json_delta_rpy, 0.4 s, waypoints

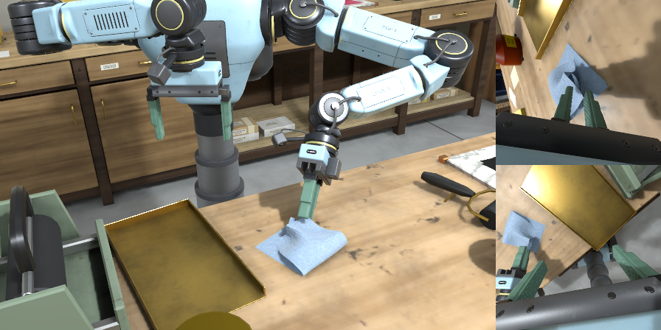R 418 59 213, 0 0 -100, 0 -100 0, 110. L 400 257 37, 67 -19 -72, -69 21 -69, 20. Camera 1171 275 560, -87 -14 -47, -13 99 -5

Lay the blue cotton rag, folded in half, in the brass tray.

{"left": {"position": {"x": -1.5, "y": 3.0, "z": -0.8}, "rotation": {"roll": -0.5, "pitch": 0.1, "yaw": 0.5}, "grip": 0.14}}
